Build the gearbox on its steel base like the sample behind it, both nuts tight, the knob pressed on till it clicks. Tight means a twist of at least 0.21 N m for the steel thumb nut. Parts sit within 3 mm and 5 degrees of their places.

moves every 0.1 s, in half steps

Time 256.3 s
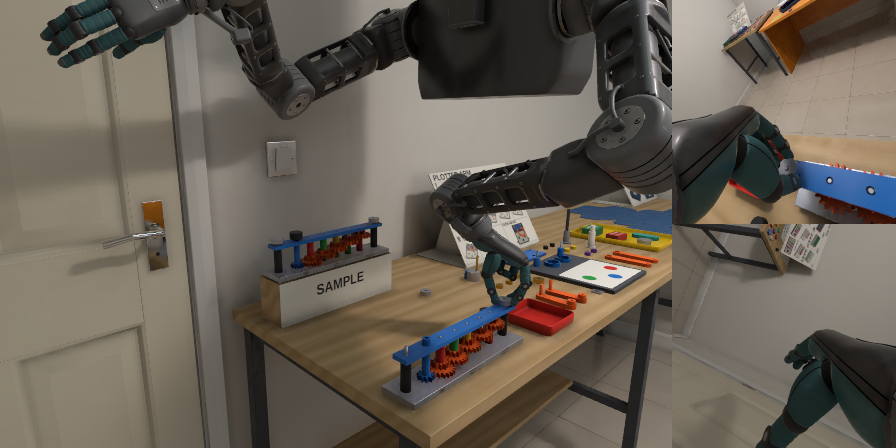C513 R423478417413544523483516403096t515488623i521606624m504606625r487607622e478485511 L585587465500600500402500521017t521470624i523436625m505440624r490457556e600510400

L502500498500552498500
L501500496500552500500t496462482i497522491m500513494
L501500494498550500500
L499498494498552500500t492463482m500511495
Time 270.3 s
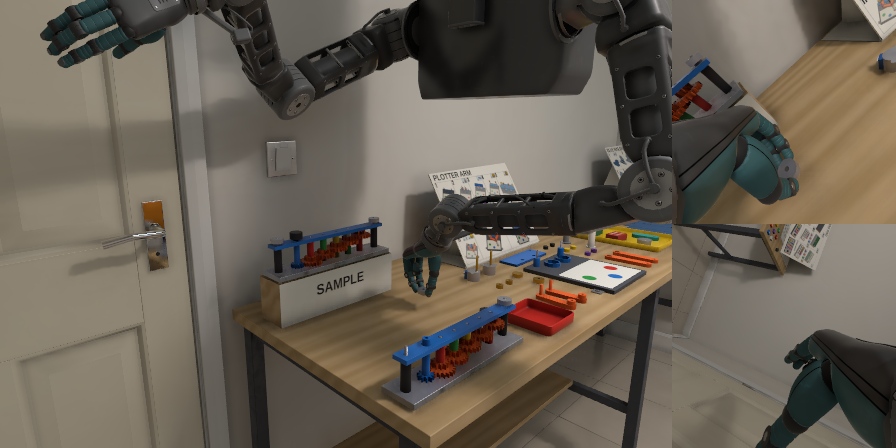C513 R423478417413545523483516403096t515488623i521606624m504606625r487607622e478485511 L553597504500600500545500411021t515472624i524435625m506437625r490458557e627529424

L469472390500488500500
L468470392500486500500
L470470392500486500500
L469470390498488500500
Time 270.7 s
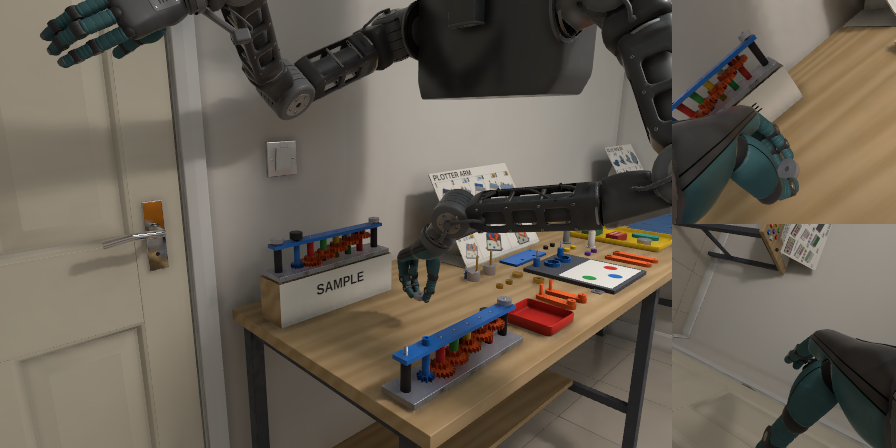C513 R423478417413545523483516403096t515488623i521606624m504606625r487607622e478485511 L546591482500600500553500415021t515472624i524435625m506437625r490458557e629522412

L469472390498488500500
L469470390500486500500
L470470392500486500500
L469470390500488500500
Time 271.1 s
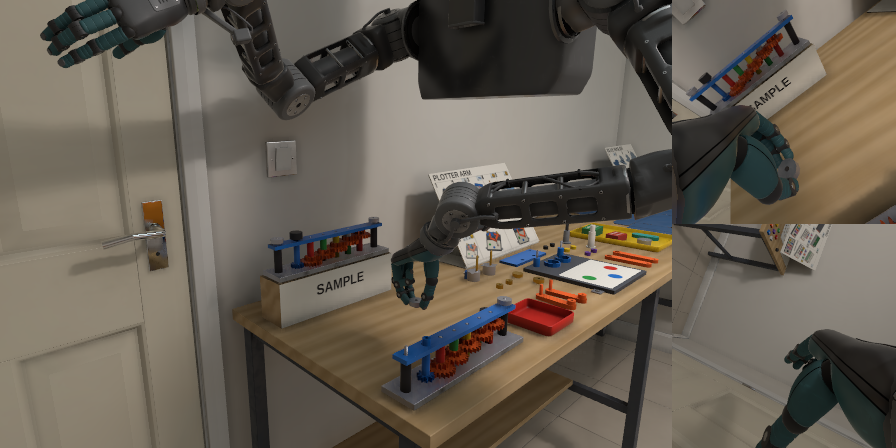C513 R423478417413545523483516403096t515488623i521606624m504606625r487607622e478485511 L540585459500600500561500421021t515472624i524435625m506437625r490458557e631514401

L469472390500488500500
L469472390500486500500
L470472394500486500500
L471472400500488500500
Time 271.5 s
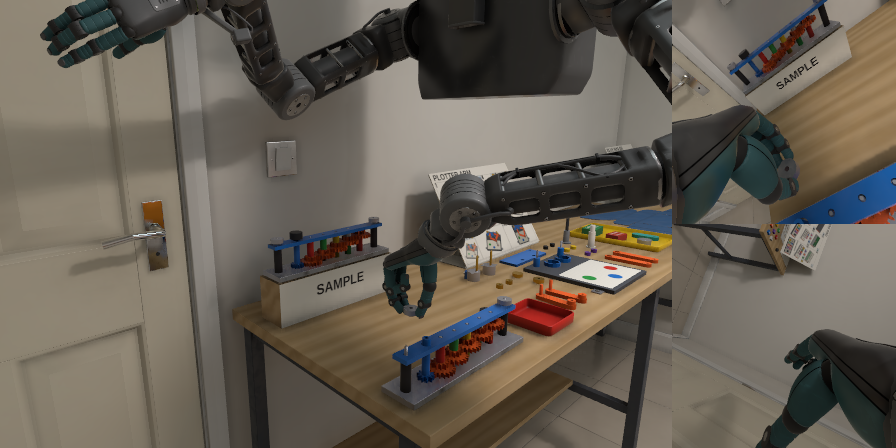C513 R423478417413545523483516403096t515488623i521606624m504606625r487607622e478485511 L534579436500600500568500427021t515472624i524435625m506437625r490458557e632507395

L476478411500488500500
L480484429498486500500
L486492448498488498500
L490498463500490498500
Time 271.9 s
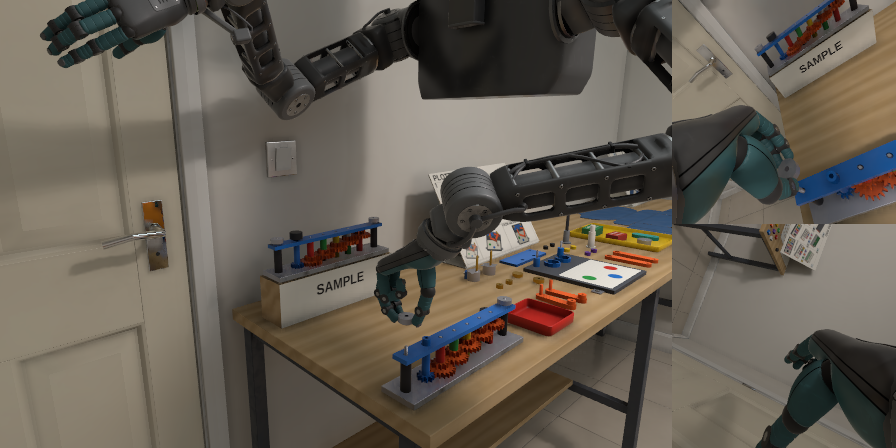C513 R423478417413545523483516403096t515488623i521606624m504606625r487607622e478485511 L530575421500600500574500433021t515472624i524435625m506437625r490458557e631503392

L494500481500494500500
hold
hold
hold
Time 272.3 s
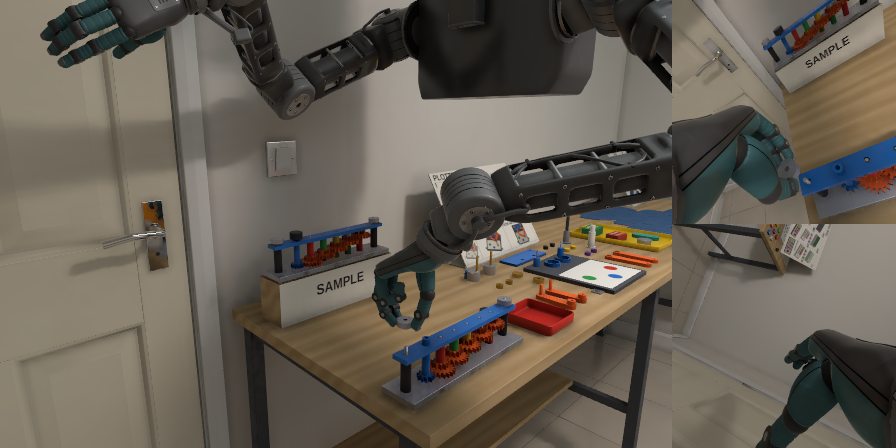C513 R423478417413545523483516403096t515488623i521606624m504606625r487607622e478485511 L529575418500600500576500435021t515472624i524435625m506437625r490458557e631503392

hold
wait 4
L502516502
L505530503
L505534503
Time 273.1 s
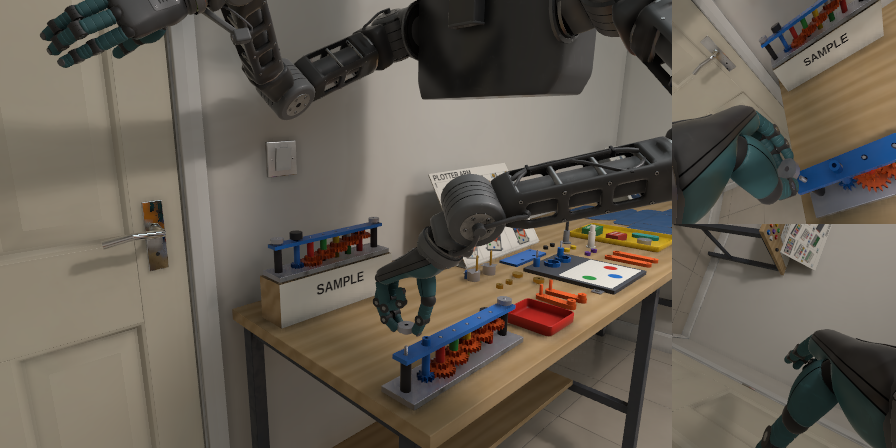C513 R423478417413545523483516403096t515488623i521606624m504606625r487607622e478485511 L530578419500600500576500435021t515472624i524435625m506437625r490458557e631504393

L500526500
L500518498
L500510500
L500508500
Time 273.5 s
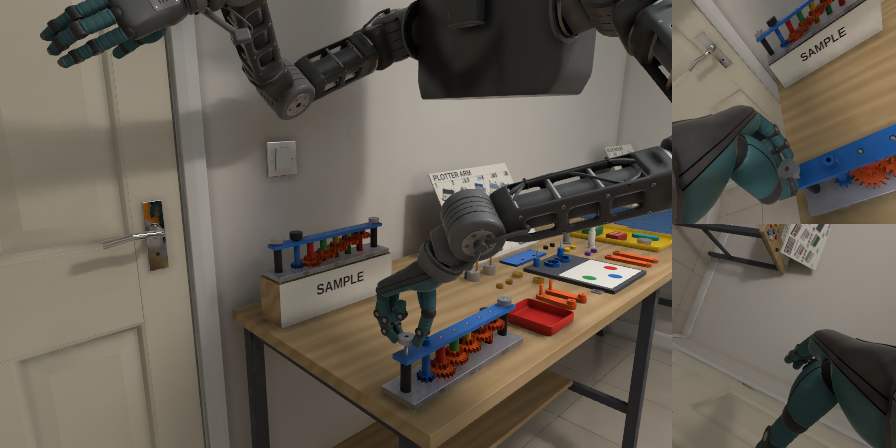C513 R423478417413545523483516403096t515488623i521606624m504606625r487607622e478485511 L530582418500600500576500435021t515472624i524435625m506437625r490458557e630506394

L500508500
L500510500
L500508500
Lt501492498i500504499m500505498r500499499
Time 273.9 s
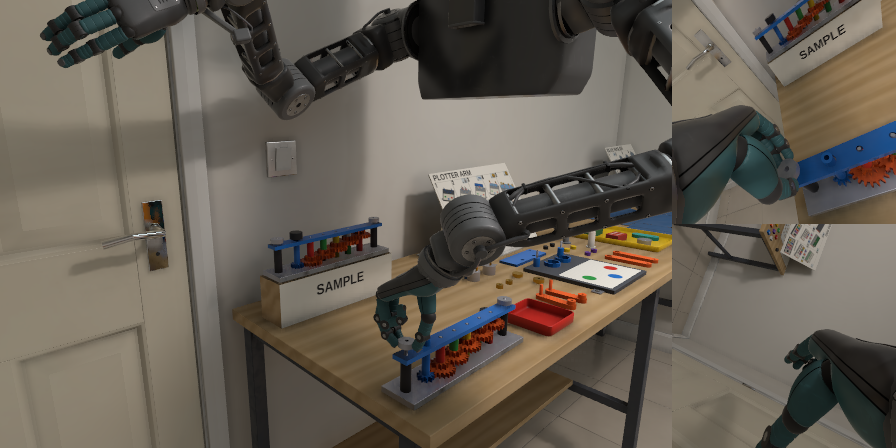C513 R423478417413545523483516403096t515488623i521606624m504606625r487607622e478485511 L530584418500600500576500435021t515472624i524435625m506437625r490458557e630507394

hold
hold
L500504500
L500508500
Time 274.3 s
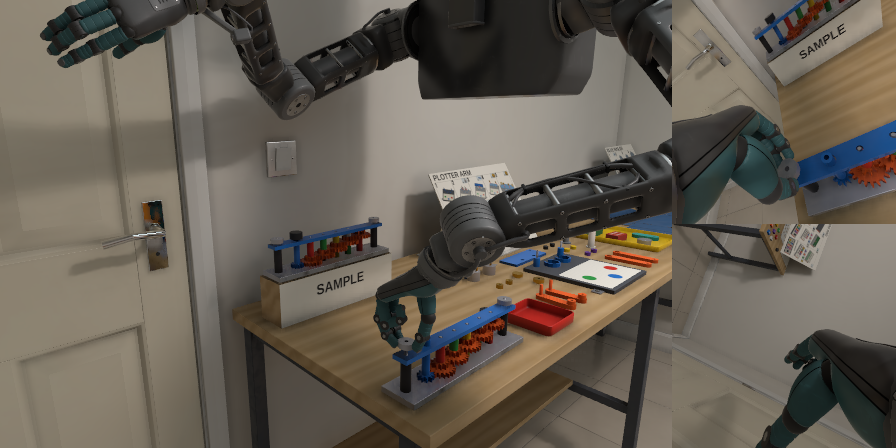C513 R423478417413545523483516403096t515488623i521606624m504606625r487607622e478485511 L529584418500600500576500435021t515472624i524435625m507437625r490457556e630507394

L500510500
L500508502
L500506502
hold
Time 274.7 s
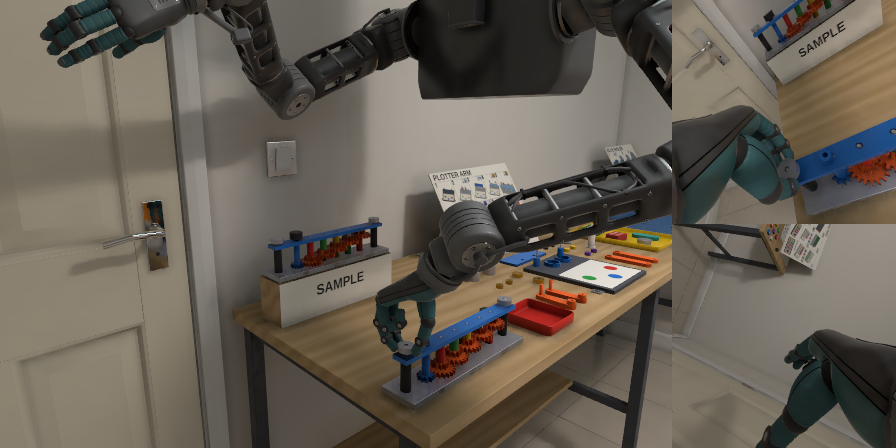C513 R423478417413545523483516403096t515488623i521606624m504606625r487607622e478485511 L529586418500600500576500435021t515472624i524435625m507437625r490457556e630507395

Lt501490498m499505498
Lt502489497
L502502502500506500500t502486497i499505499m499506498
L502504502500540500500t502486496i499506499e466492487
L500504502500578498500m500507498
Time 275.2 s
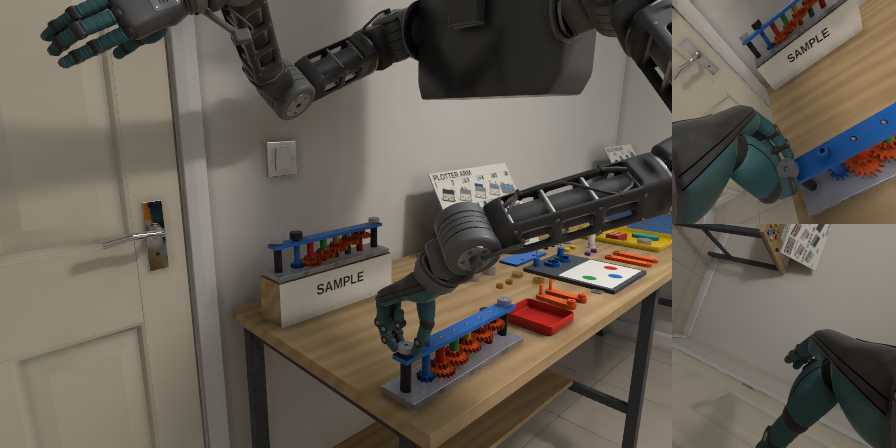C513 R423478417413545523483516403096t515488623i521606624m504606625r487607622e478485511 L530586418500600499563500422020t516471624i524435625m505437625r490457556e627507394

L500504502500602498500
L501504504502612500500t500487496i498507498
L503504503502616500500
L503506503500618498500
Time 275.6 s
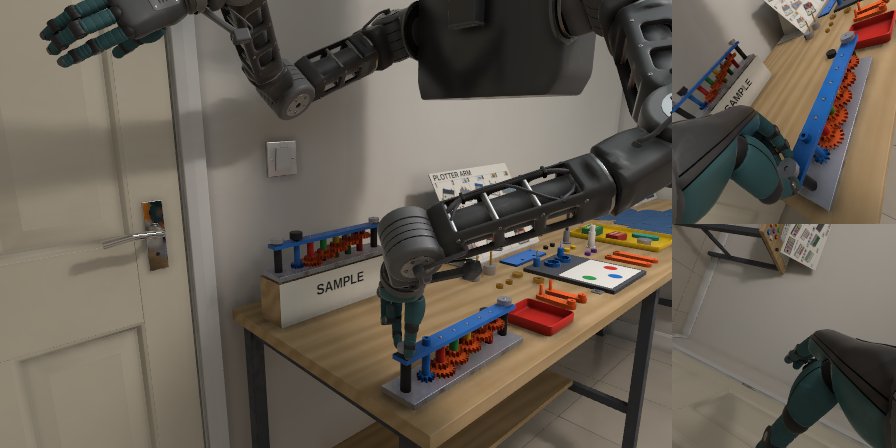C513 R423478417413544523483516403096t515488623i521606624m504606625r487607622e478485511 L529586418499600500489500401020t517471624i524436625m505438625r490457556e608507394

L503506503500618498500e392484522
L503504503500618498500t498486497e398476521
L502504502500618500500
L502504502498618500500t498487497i500505499m500504498
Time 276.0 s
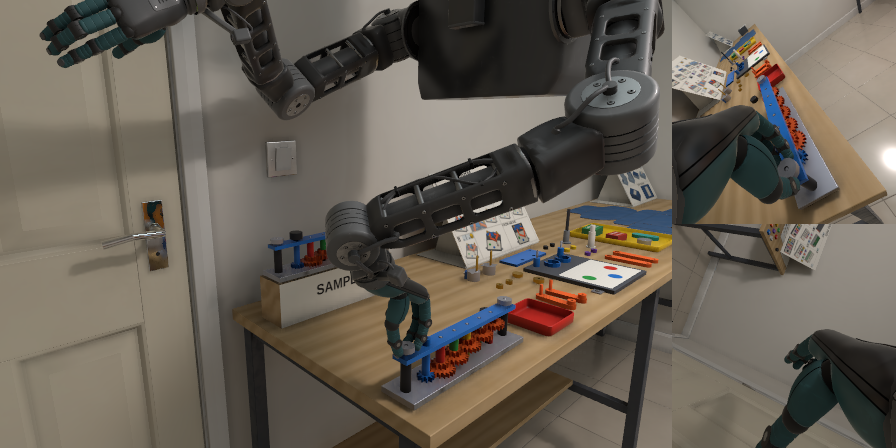C513 R423478417413544523483516403096t515488623i521606624m504606625r487607622e478485511 L530586418499600501419500442020t517472624i524436625m505439624r490457556e589503398

L500504502498586498500t499494498i500502499m500502499e451484517
L500504502500540498500t501501500i500499500m500499500
Lt501503500i499498500m500498500
Lt500505500i499496500m500496500
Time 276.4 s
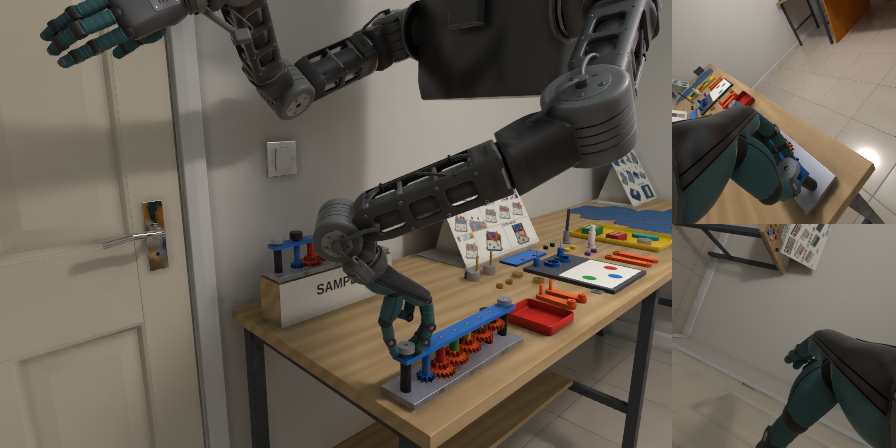C513 R423478417413545523483516403096t515488623i521606624m504606625r487607622e478485511 L530587419500600500406500466024t517474624i524434625m505437624r490457556e582501400

Lt499505500i500494500m500492500r500501503
Lt498504500m501493501r500502506
Lt498501500r500503507
Lr500502506
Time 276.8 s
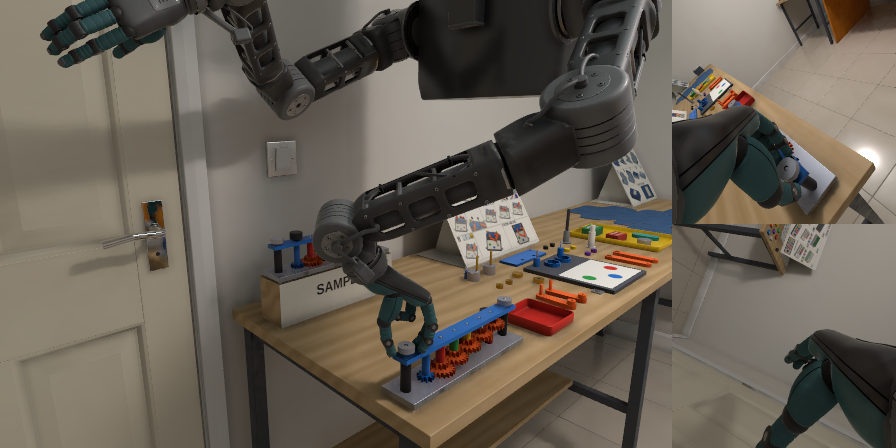C513 R423478417413545523483516403096t515488623i521606624m504606625r487607622e478485511 L530587419500600500406500466034t516478624i524429625m506429625r490460562e582501400

L500496498r500501504
L500492498
hold
Lr500500501
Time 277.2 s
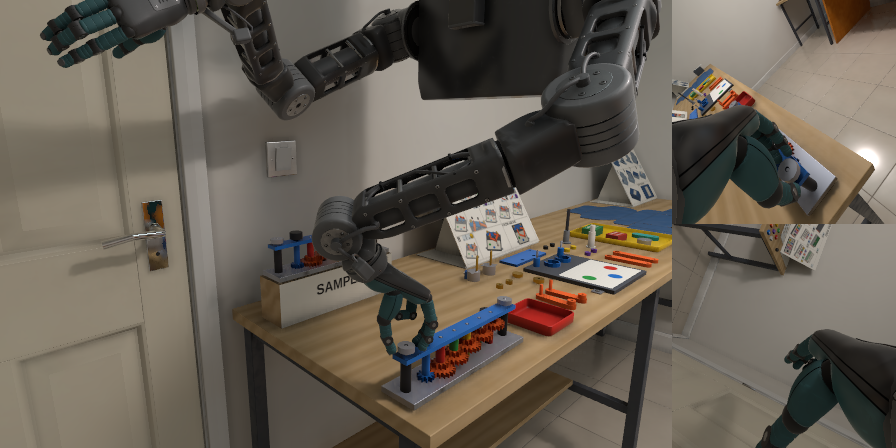C513 R423478417413545523483516403096t515488623i521606624m504606625r487607622e478485511 L530586418500600500406500466034t515478624i524428625m506429625r490460566e583500400

L500500502
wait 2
L500498500
L500496498
L500496498500468500500
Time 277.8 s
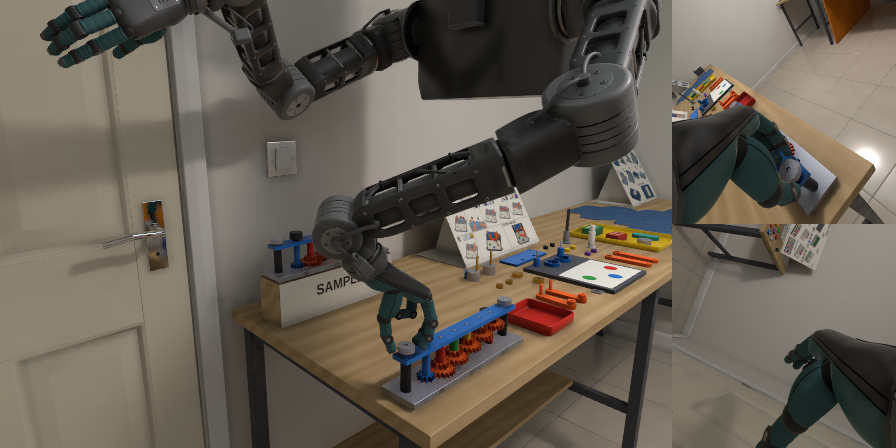C513 R423478417413545523483516403096t515488623i521606624m504606625r487607622e478485511 L530585418500600500406500465034t515478624i524428625m506429625r490460566e583500400

L500500498500422500500
L502502498500392498500
L502502500500384498500e578514474
L500500500500382500500
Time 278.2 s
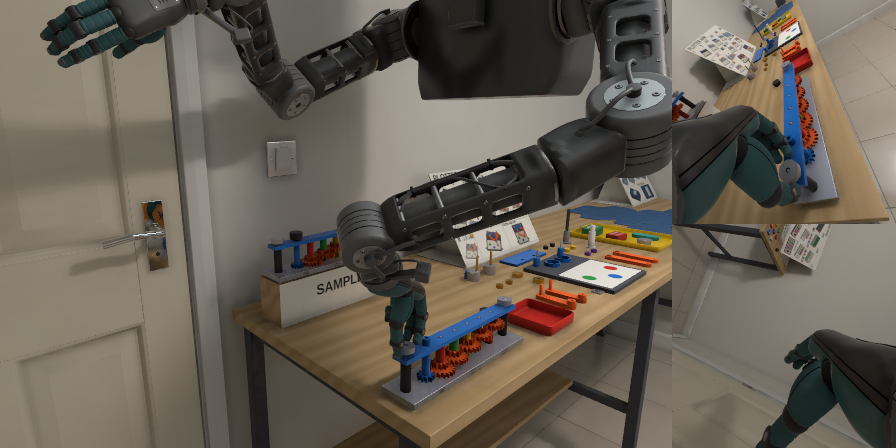C513 R423478417413545523483516403096t515488623i521606624m504606625r487607622e478485511 L530585418501600499456500410034t515478624i524428625m506429625r490460566e594503396

L502500498500382502500
L502502498500382502500
L500502500500384502500e607500484
L500500500500390502500
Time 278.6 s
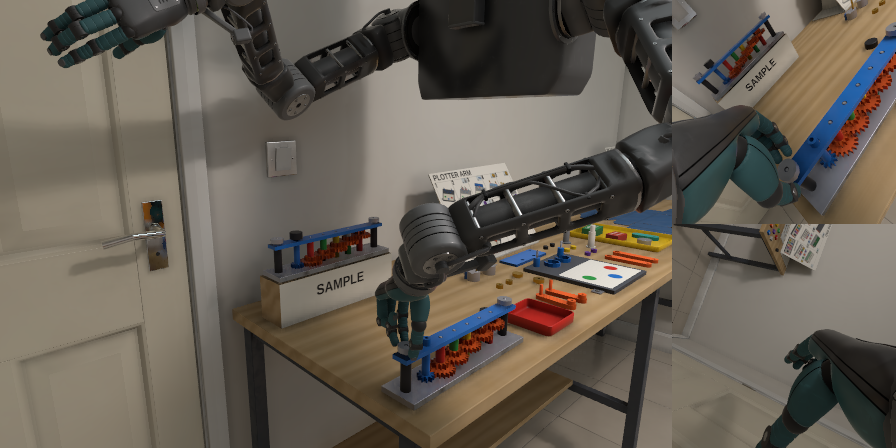C513 R423478417413545523483516403096t515488623i521606624m504606625r487607622e477485511 L530586418501600499537499407034t515478624i524428625m506429625r490460566e615505392

L500500500500396502500
L500500502502416502500t500491500i500509500m500505500
L500502502503452503500t500490500i500510500
Lt500495500i500505500m500505500
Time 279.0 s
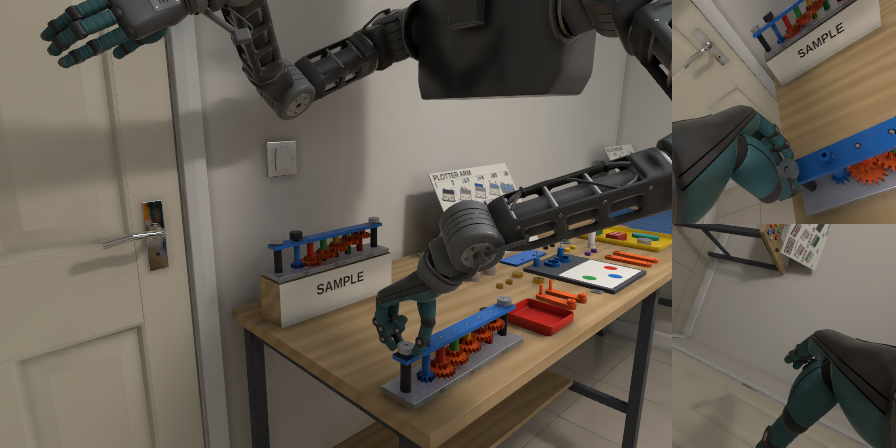C513 R423478417413545523483516403096t515488623i521606624m504606625r487607622e478485511 L530586418500600500576500435023t515472625i524435626m506433625r490460566e628504392

Lt500501500m500505500
L498504500498516500500t500498499i499503499m500501499
L500504500498550498500t500491498i499506499m500502499r500500499
L500502500500582498500t501488497i499506499m500503499r500500497
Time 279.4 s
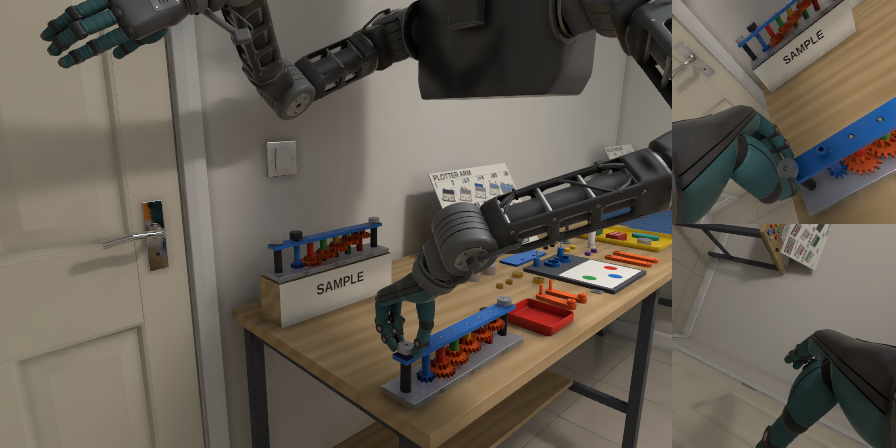C513 R423478417413545523483516403096t515488623i521606624m504606625r487607622e478485511 L530586418500600499560499420022t516472624i524435626m506435625r490460565e625504392

L500500502502602500500t500488497i499507499m500504499
L498500502502612500500t500487497i499508498m500505498r500500497
L499500504500618500500t501486496i499509497m500506497r500500497
L499498504500618500500m500505498
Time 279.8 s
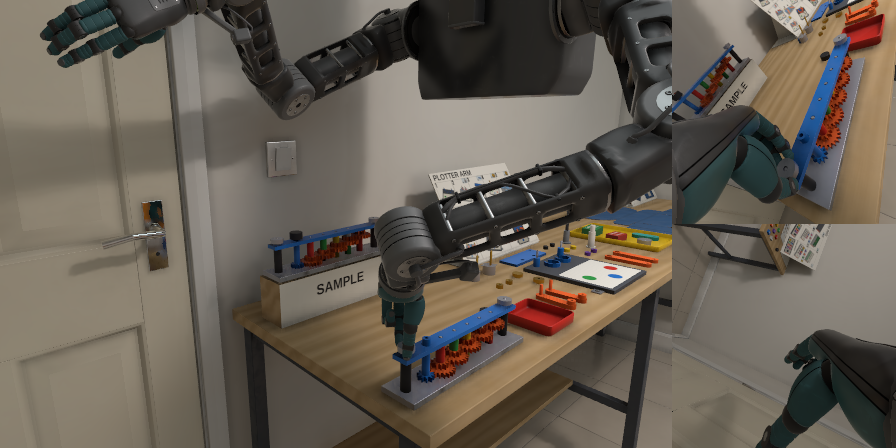C513 R423478417413544523483516403096t515488623i521606624m504606625r487607622e478485511 L530586418499600500484500401020t515471624i524436625m506436624r490460561e607505394

L501498504500618500500i499507498r500499497
L501498504500618498500r500499497
L501498504498618498500
L501498504498618498500r500499497e431478522
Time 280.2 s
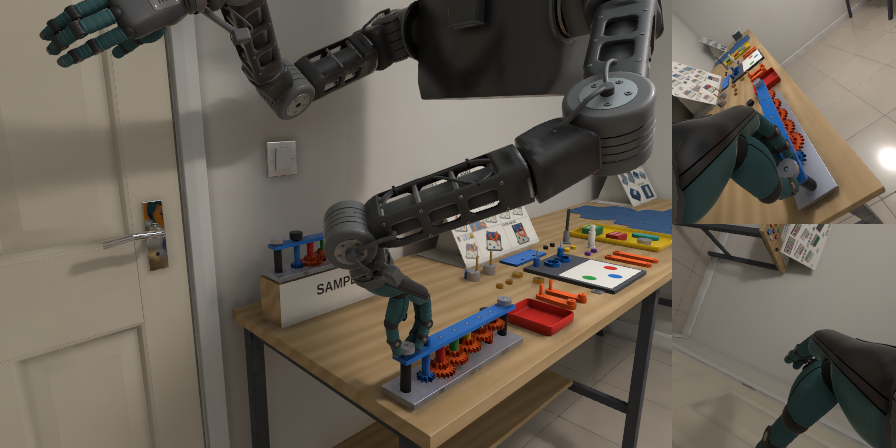C513 R423478417413544523483516403096t515488623i521606624m504606625r487607622e478485511 L530586418499600500416500446021t516472624i524436625m506436625r490459558e588503399

L500498502498618500500
L500498502498612500500t500488497i499506498m500503499
L500498502498574498500t500496499i499502499m500501499r500500501
L500498502500532498500t500501500i500499500m500499500r500501502
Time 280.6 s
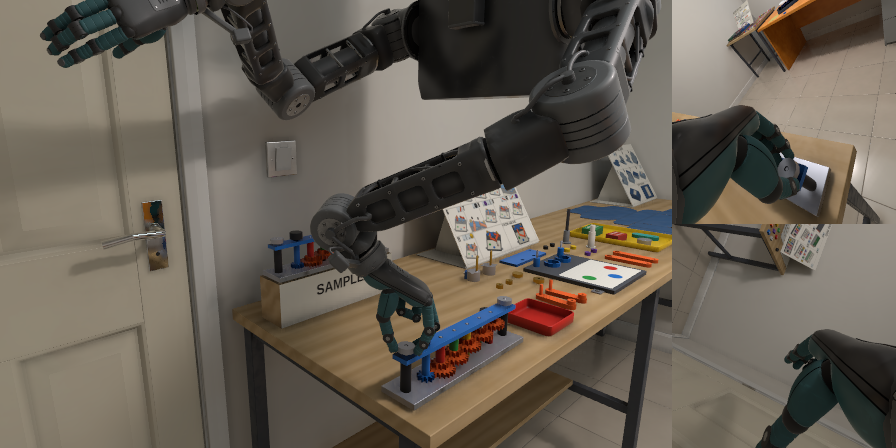C513 R423478417413545523483516403096t515488623i521606624m504606625r487607622e478485511 L530586418500600500400500507022t516472625i524435625m506436625r490458557e580499401

Lt500503500i500497500m500497500
Lt499505500i500496500m500495500
Lt499505500i500494500m500494500r500501503
Lr500501505
